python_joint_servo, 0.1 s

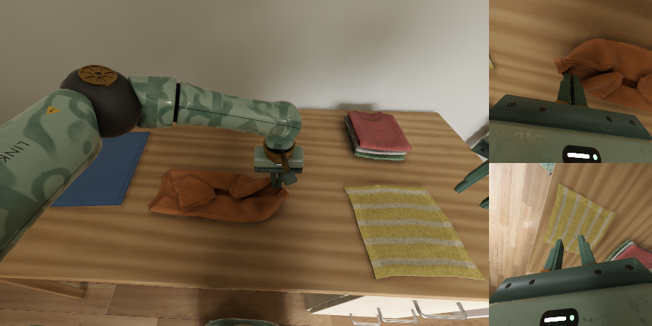R joints 132 85 -115 124 -121 118 -129, 358 -389 1052, -1 1 -100, 78 62 0, 28. L joints 98 -1 -110 76 119 -78 95, 469 -66 895, -1 -8 -100, 4 100 -8, 4. Torso joints 326. Base. Head 3 50. Camera 148 4 1358, 64 3 -77, 5 -100 0
right.servo_j([2.302, 1.475, -2.010, 2.168, -2.119, 2.063, -2.250])
right.gripper.move(0.028)
left.servo_j([1.704, -0.020, -1.923, 1.326, 2.084, -1.363, 1.661])
left.gripper.move(0.004)
torso.move(0.326)
base.move(0.000, 0.000, 0.000)
head.move(0.054, 0.871)

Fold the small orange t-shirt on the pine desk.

right.servo_j([2.302, 1.475, -2.010, 2.168, -2.118, 2.062, -2.250])
left.servo_j([1.631, -0.133, -1.951, 1.174, 2.060, -1.371, 1.645])
head.move(0.054, 0.873)
